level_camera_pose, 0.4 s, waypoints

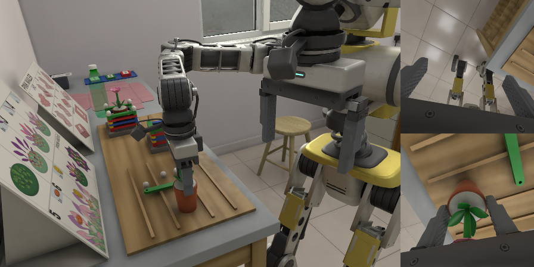R -63 384 550, 0 100 0, -29 0 96, 54. L 128 202 358, 0 100 0, -62 0 78, 110. Base. Camera 1355, -3 43 90, 100 7 0
R484596388500600500471500596054 L532551339500600500438500578110 B500500500

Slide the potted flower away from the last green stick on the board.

R484596388500600500471500596066
